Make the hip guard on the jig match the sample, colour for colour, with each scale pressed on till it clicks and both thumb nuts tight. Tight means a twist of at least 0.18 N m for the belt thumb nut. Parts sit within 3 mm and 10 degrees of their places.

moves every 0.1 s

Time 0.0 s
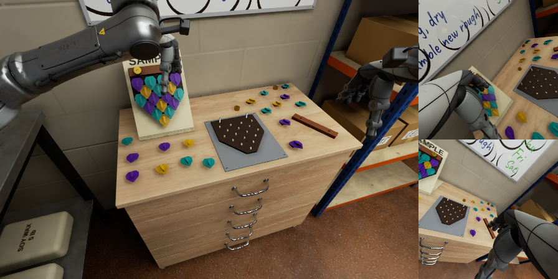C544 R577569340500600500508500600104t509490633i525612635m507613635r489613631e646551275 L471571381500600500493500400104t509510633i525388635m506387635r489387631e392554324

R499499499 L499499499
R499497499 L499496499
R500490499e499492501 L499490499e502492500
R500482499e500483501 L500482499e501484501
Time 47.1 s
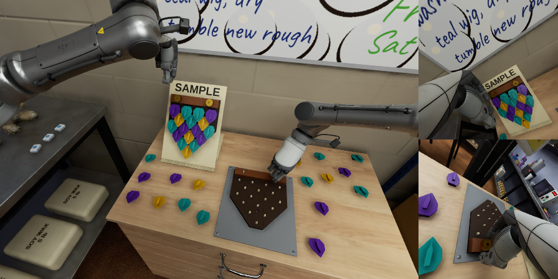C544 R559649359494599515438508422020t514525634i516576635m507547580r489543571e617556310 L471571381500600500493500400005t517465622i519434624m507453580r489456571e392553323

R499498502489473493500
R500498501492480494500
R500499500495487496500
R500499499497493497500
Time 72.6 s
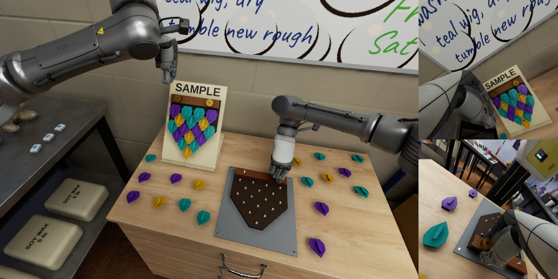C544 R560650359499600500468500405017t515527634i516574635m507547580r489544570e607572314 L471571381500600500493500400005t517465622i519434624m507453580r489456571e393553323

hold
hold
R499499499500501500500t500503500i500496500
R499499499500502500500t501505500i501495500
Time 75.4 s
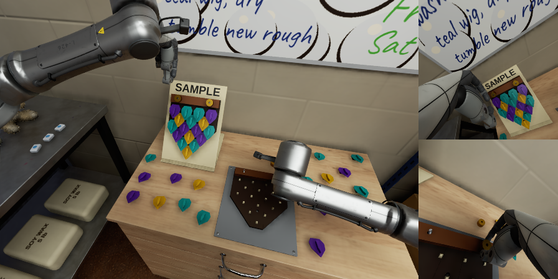C544 R560651360499600499550501587011t515531634i517567635m508548568r489546560e621607285 L471571381500600500493500400005t517465622i519434624m507453580r489456571e393553324

hold
hold
R500499500501498499500t501509498i501496499
R500499500501496499500t500502500i500499500
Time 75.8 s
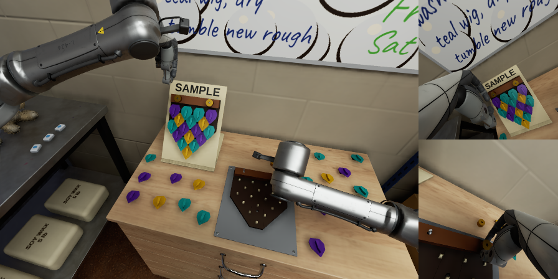C544 R560650360499600500549500587011t515531634i517568635m508548568r489546560e620607286 L471571381500600500493500400005t517465622i519434624m507453580r489456571e392553324

R501499500500493499500t500499500i500501500
R501499500500487500500
R500499500500471500500i500501500e524479490
R501498499500455500500t500500499i500502500
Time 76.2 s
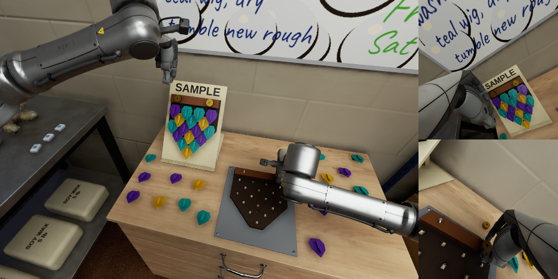C544 R559651360501600499518501598015t515528634i517569635m508548568r489546560e626602283 L471571381500600500493500400005t517465622i519434624m507453580r489456571e393553324

R501497498500448501500t500499500i500502500
R501497498500446501500e528456492
R500498499500446502500i500501500m500500502r500499502
R500498499500448502500i500501500m500499504r500499504
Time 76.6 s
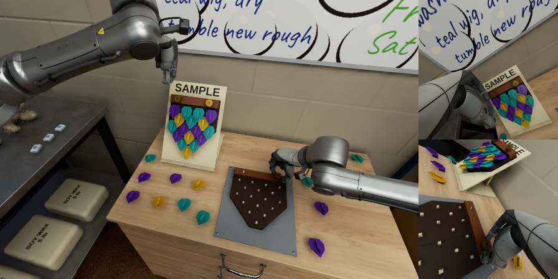C544 R559651360502600499441502581017t515527634i516572635m508548569r489546561e637584281 L471571381500600500493500400005t517465622i519434624m507453580r489456571e392553324

R501497499500454502500i500501500m500499504r500499504
R501497499500459502500r500499502
R500497499499462501500
R498497497499461500500i501494499e485501520
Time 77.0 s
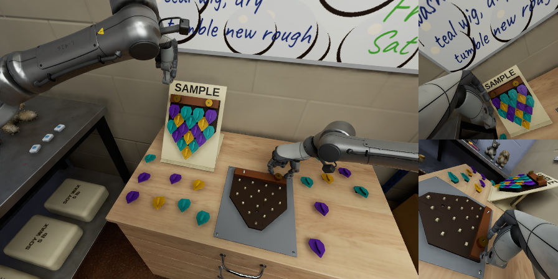C544 R561650361502600501405501532019t515527634i515577636m508547572r489545564e635565290 L471571381500600500493500400005t517465622i519434624m507453580r489456571e392553323

R495497493499459500500i502493499
R494498490498455501500i502492499
R494499486497449500500i502492499
R499497495500446500500i500499500m500500502r500500502
